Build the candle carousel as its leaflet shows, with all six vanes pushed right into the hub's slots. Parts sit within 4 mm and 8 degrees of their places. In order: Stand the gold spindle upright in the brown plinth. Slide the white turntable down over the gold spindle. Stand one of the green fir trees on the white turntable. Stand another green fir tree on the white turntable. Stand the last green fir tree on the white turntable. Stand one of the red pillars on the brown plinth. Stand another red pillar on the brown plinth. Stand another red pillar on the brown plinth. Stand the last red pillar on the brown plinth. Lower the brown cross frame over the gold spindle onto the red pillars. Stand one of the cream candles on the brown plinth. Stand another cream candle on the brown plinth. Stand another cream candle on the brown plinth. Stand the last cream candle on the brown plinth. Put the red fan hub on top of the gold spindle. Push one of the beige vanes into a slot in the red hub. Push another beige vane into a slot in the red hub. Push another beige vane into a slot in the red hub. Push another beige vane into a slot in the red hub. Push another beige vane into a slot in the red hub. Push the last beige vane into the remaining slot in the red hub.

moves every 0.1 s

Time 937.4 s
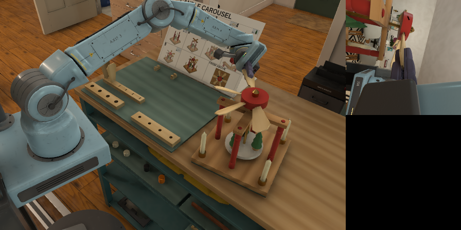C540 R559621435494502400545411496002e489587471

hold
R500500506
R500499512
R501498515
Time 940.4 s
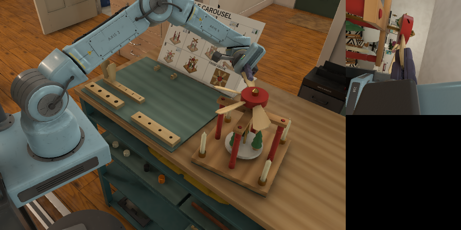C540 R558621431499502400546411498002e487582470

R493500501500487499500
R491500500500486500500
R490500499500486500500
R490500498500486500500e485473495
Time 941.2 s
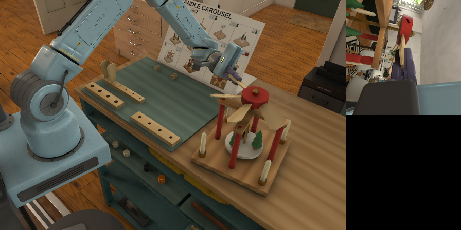C540 R550620430543501410541411519002e474561468

R492500495500486500500
R491500495500486501500
R491500494500486501500
R492500493500486500500
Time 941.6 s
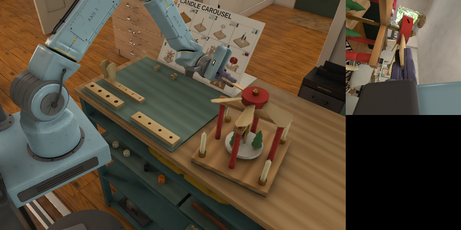C540 R546620427562501422536411528002e468554466

R493500493500486500500
R493500493500486500500
R493499493500486500500
R494500493500486500500
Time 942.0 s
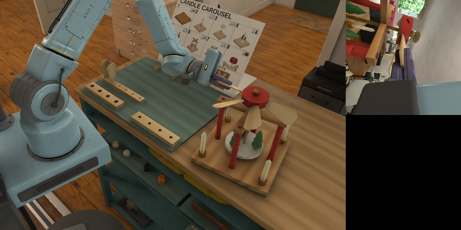C540 R543620425578501437529411535002e465549463

R495500492500487500500
R496500494500490500500
R498500496500493500500
R499500498
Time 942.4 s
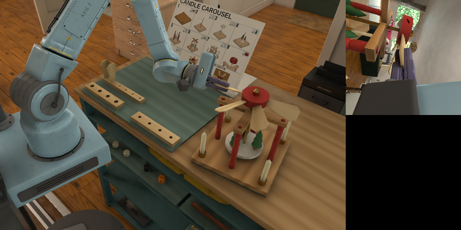C540 R542620422586500449524411539002e465546461

hold
hold
R500500500500500500513
hold
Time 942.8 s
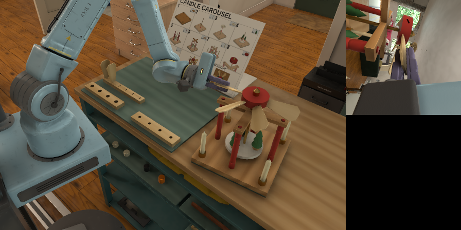C540 R542620422586500449524411539011e465546460

hold
hold
R500501500
R498506500
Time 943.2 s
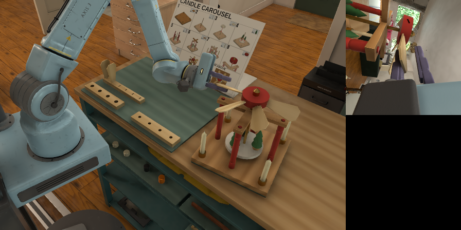C540 R541621422586500449524411539019e465546460

R495510501
R486507507
R477502513
R474500516501500501500
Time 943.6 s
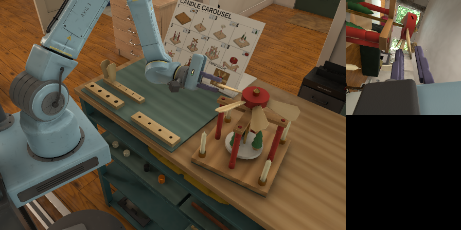C540 R534623426586501449524411539019e463547464

R476501516502501502500
R474503518506503505500
R471506521510505508500
R468508524512505510500
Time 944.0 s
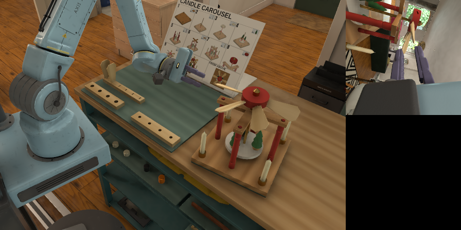C540 R522625435583514445533410527019e455542463

R465510527513506511500
R463511529513506512500
R463512530513506512500
R463512530513506512500
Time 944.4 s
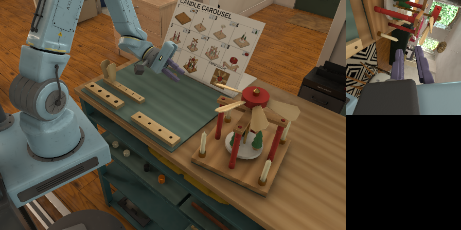C540 R506630448573538444550414506019e446535458

R462512531513506512500
R461512532514506512500
R462512532514506511500
R462512531513506511500
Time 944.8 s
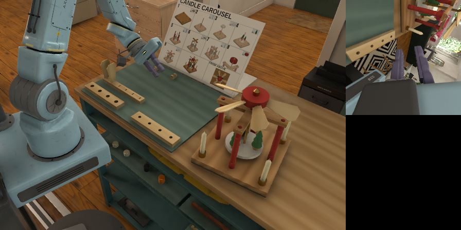C540 R488635461560561448563424485019e440531456

R463511531513506512500
R463510531514506512500
R465509530514506512500
R466509530514506512500
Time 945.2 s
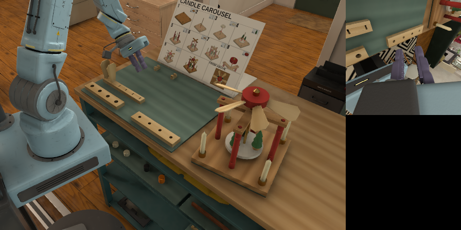C540 R472639475544579458573441465019e438530454

R467508530514506512500
R468507528513506512500
R470506527513506511500
R472506527514506511500
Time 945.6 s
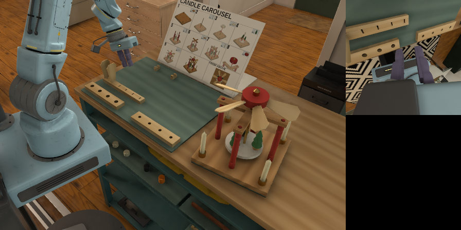C540 R458642487527592472577462449019e438529453

R472505526514506512500
R474505525514506512500
R476505524513506512500
R477505522513506511500
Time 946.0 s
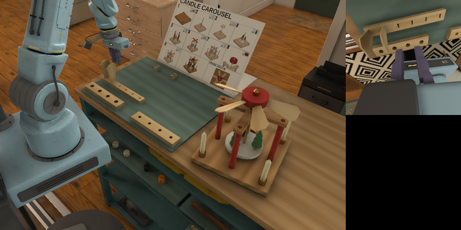C540 R447644498508599490577487437019e440530452

R480505519512505510500
R486507514509504508500
R492508510506503505500
R496506505503501503500
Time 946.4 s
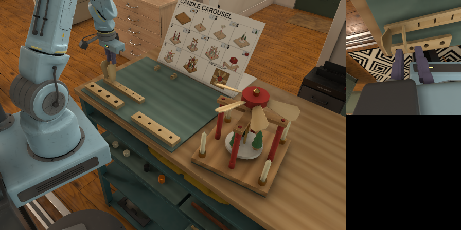C540 R441647503499600501574502433019e443531453

R499502501
hold
hold
R500508500
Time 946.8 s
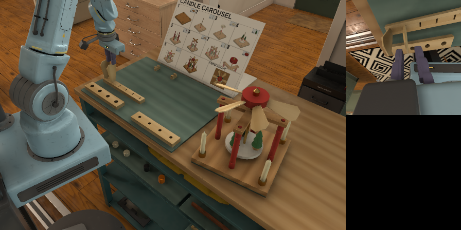C540 R441647503497600502574503433019e443531453

R500517500501500500500
R500522501e506511515
R500522500e506512516
R501518499e503509513
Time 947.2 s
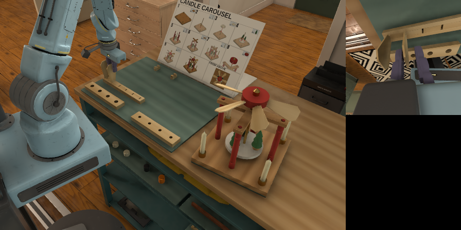C540 R441657503497600503574504433019e446535459

R502512498e501506508
Re501503503
R501501500
hold
R500500500
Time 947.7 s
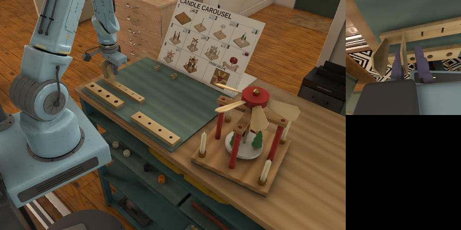C540 R441659503497600503574504433019e446537461

R500500500500501500481
hold
hold
hold
